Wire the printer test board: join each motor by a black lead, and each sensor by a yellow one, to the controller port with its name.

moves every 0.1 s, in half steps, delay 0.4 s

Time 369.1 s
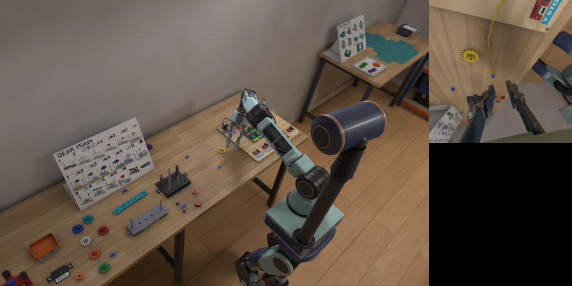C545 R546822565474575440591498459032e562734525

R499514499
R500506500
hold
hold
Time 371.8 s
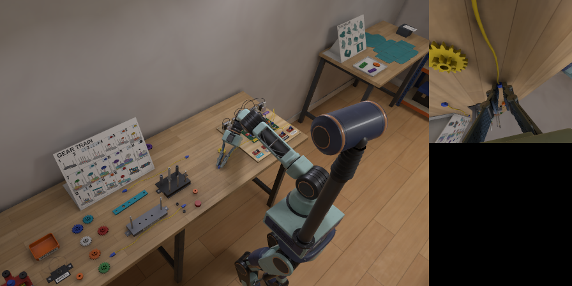C545 R534844552465571439586500450012e557742524

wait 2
R501494501
R504484502
R508468503501498499500
R511454506506494498500
R522440513512486495500
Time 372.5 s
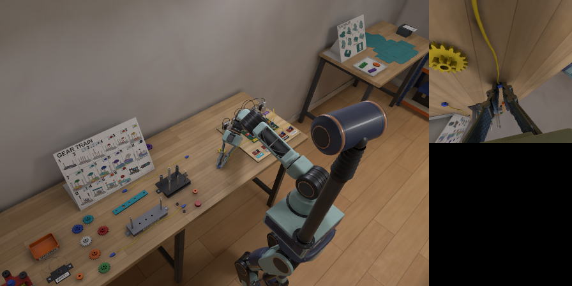C545 R534844552464571439586500450011e558742524

R536430519519476491500
R554428527529466488500e483440457
R570436537536460487500e480442451
R585450547540458488500
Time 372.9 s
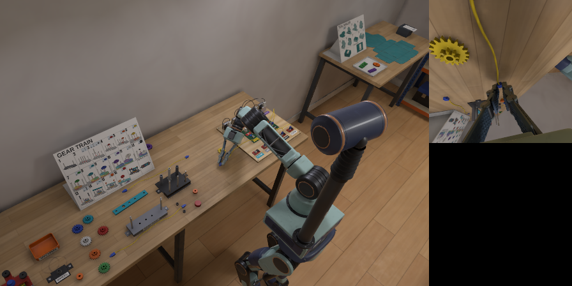C545 R537836553467573440588501452011e557734521

R599464557543456491500
R604476566546458494500
R605480573547458498500e510450469
R602486578548460503500e518454478
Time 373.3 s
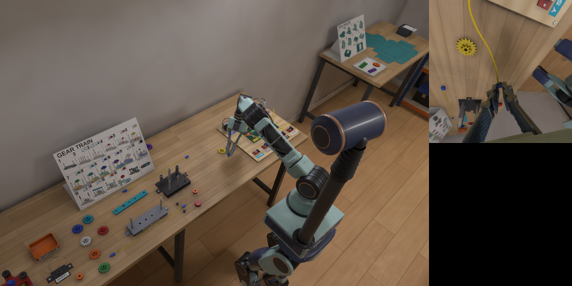C545 R547823558485586451596501472011e555724514

R599492584549462504500e533452492
R595494589551464509500e552450507
R592496595552464513500e574448523
R586500597551464519500e600454540
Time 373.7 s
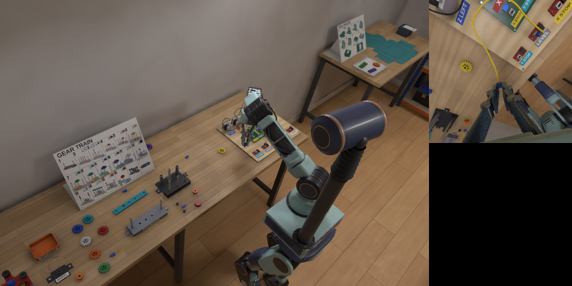C545 R569816571499598479600501503011e556712507

R582502601553464523500e624466555
R582502604552466526500e639486566
R578502602549468528500e640514573
R567508593544472528500
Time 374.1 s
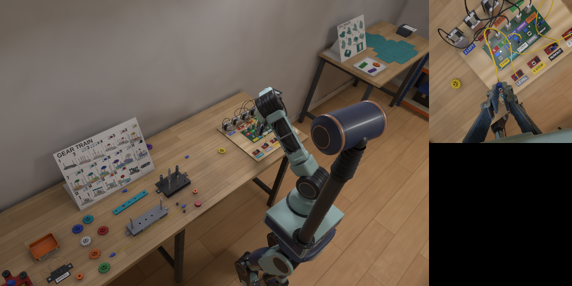C545 R592814592492598518594501535011e573699511

R553516581537478526500
R535526560526486520500
R517536541516492512500
R503542524
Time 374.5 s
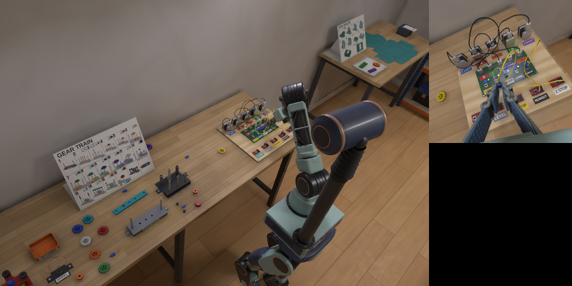C545 R607816610471586542583501556011e595699522

R494546514
R492542509
R494534508
R496522504
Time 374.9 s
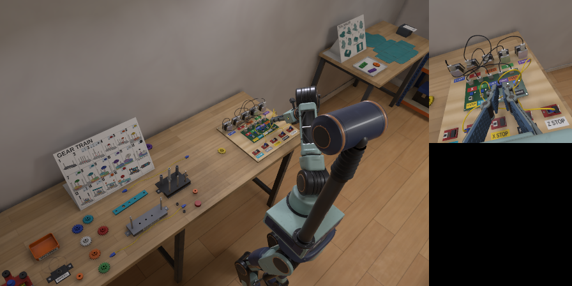C545 R615822623453571552575500567011e612713535

R497514503
hold
hold
hold
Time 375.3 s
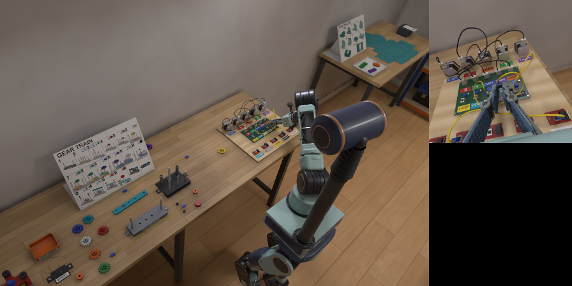C545 R614830625453571553575500566011e613718537

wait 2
R499512499499500499500
R499522499499500496500
R499520499
R501512499
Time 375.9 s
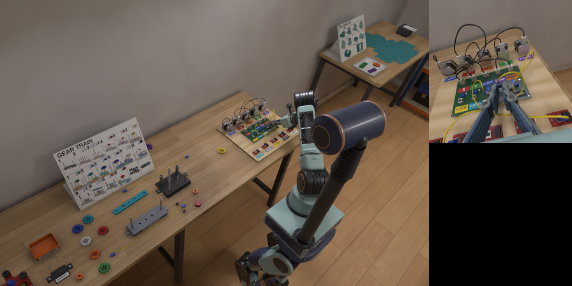C545 R614832626453571553575500566011e613719538

R501508499
R500508500
R500508500
R500510500
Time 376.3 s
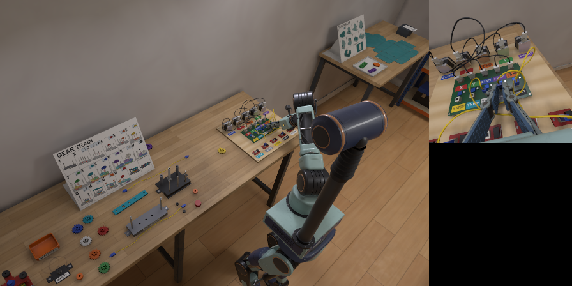C545 R614835625455572553575499566011e612721538

R500512500
R500514500
R500514500
hold
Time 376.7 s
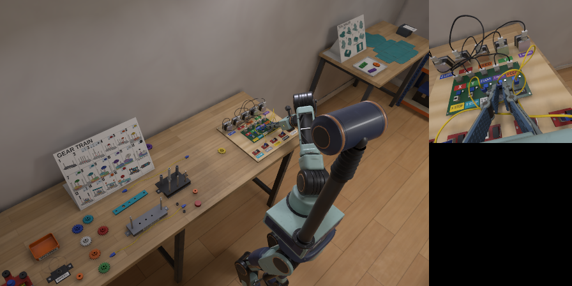C545 R614836625454572553575499566011e612721539

hold
R500520500
R501526499499500499500
R501528499
R501526499
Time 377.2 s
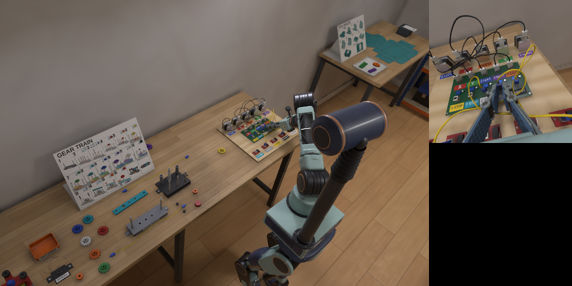C545 R614837625454571553575499566011e613722539

R501526499
hold
R501516499495500497500
R501508499
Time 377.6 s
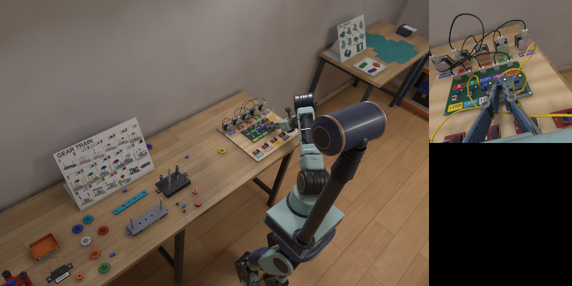C545 R614838625453570554575498567011e613723540

R500502500
R500498500
R501496499
hold
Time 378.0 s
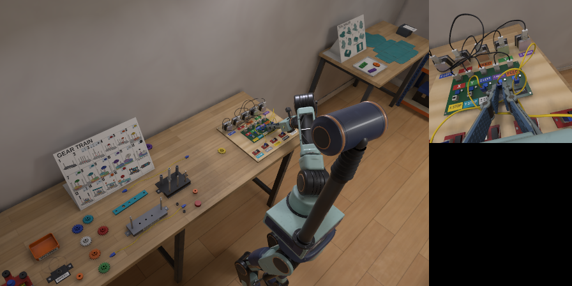C545 R614838625453570553574499567011e614723540

hold
R500498500500500500510
R500500500
hold
hold
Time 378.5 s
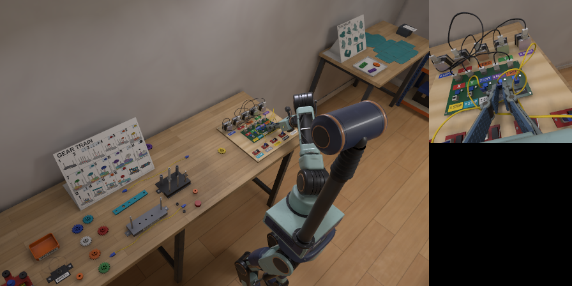C545 R614838625454572552575499567011e613722539

R506496495
R512490487e500492497
R523480474e503480492
R527470468500498500511e509468486
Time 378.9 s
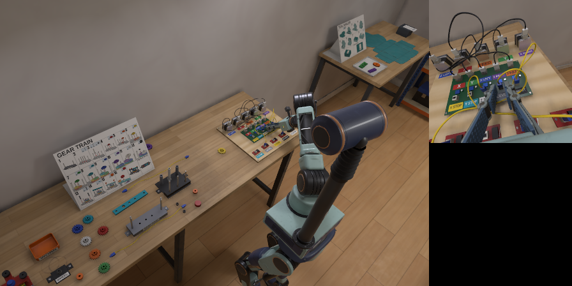C545 R614838625454572552575499567021e613722539

R532444466e508450476
R530420468e505438466
R527402468e501428456
R526400469
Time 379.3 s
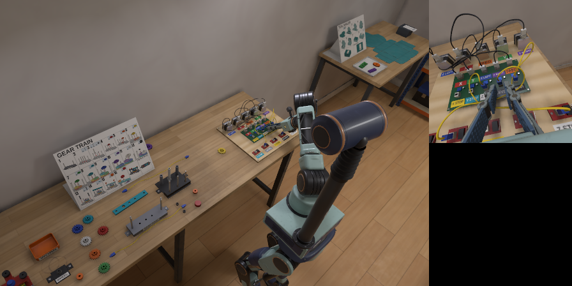C545 R617835621454572552575499567021e614718537

R520420477
R514446485
R506474495
hold
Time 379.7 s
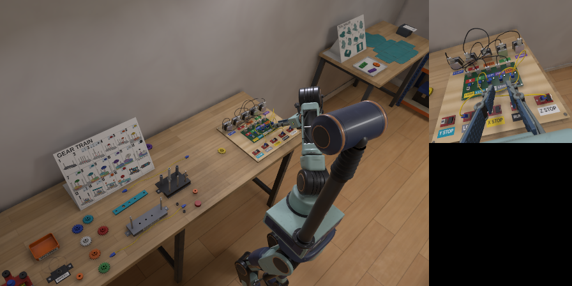C545 R623820615454572553575499567032e614707531

R499500501
R500500500
R499500499
R490500495499498499500
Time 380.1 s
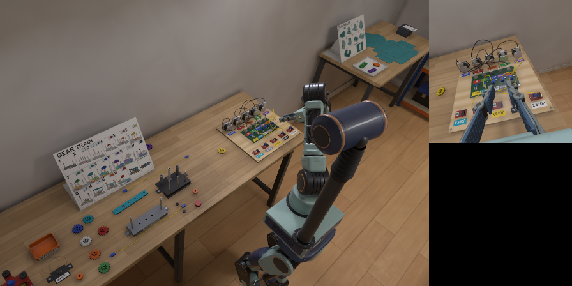C545 R626807611454572552574499567032e615699525

R479498489496494496500
R459496478491488490500
R438496467487484485500
R418496456483478481500
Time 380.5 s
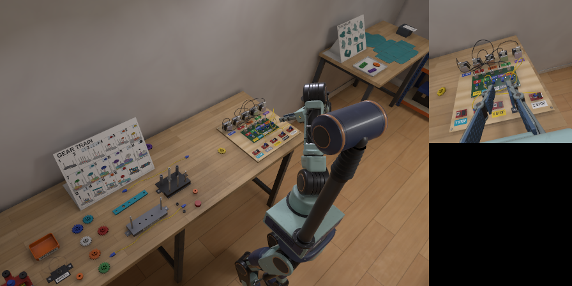C545 R626807611454572552574499567032e615699525

R404496446479474476500e426480465
R397494442479470473500e415482458
R393494440481468469500
R394494441482468468500
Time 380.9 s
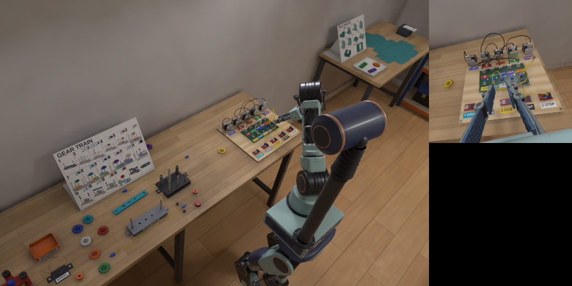C545 R615806606455579542567499574032e609695522

R397494442483468469500
R397494442485466468500e418506456
R401494443488468468500e418512456
R414496451492472473500e432514459
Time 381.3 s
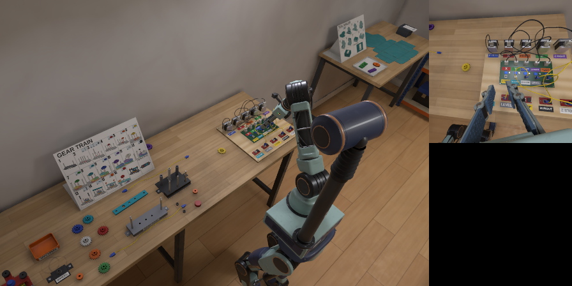C545 R590804593469593518547499588032e588691510

R431496462494478478500
R455498476495486486500
R473500484496490490500
R488500492
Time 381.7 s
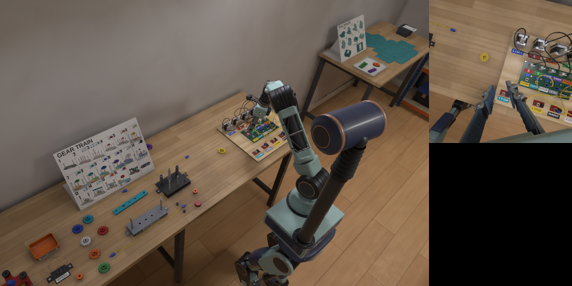C545 R570803582486599505527499596032e575691503

hold
hold
hold
B503502500
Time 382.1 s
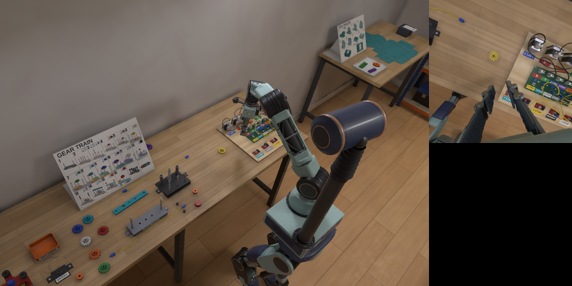C545 R561802578497600501517499599032e566694498

B508509500
R499500501 B516517500
B522524500
B524527500
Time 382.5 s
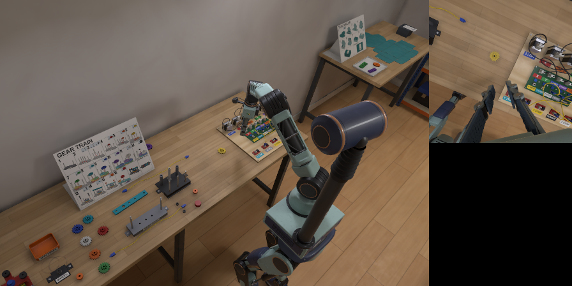C545 R561802578496600501517500599032e566694498

B523526500
B518521500
B511512500
hold
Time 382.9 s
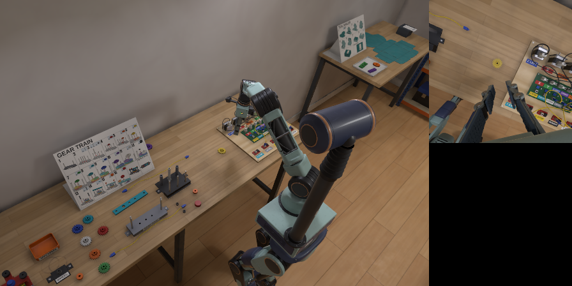C545 R551802578496600501517500599032e558694498

hold
hold
hold
hold
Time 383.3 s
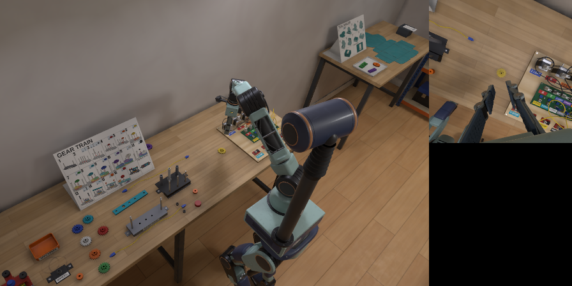C545 R540802579496600501517500599032e545694498

hold
R490502495499496496500
R475508490499490490500
R449514479498480483500
R428520470500472476500
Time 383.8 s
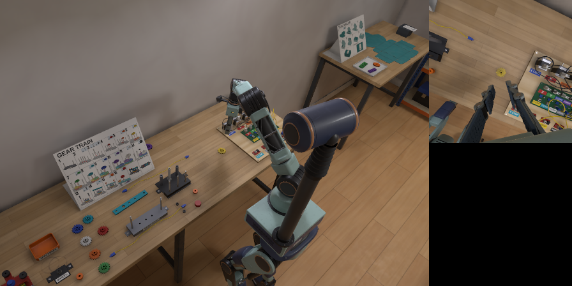C545 R541802579496600501517500599032e546694499

R406526461502466469500
R392530454502462463500e415568455
R385530452505462463500e414580451
R382530455508462464500e423586453
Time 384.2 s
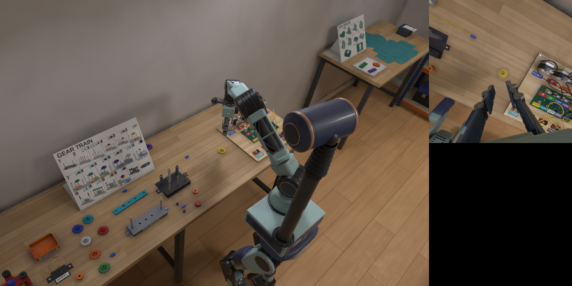C545 R535804577503600500509500600032e541696497

R385528458510464467500e435590457
R385530458510464469500e443598463
R393532461513468472500
R404534465513472475500
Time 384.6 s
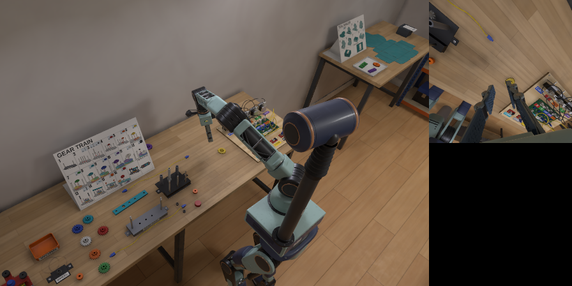C545 R513809568528596505482500598032e524710488

R429540475511478482500
R454546487506484489500
R479546497503492495500
R496542504
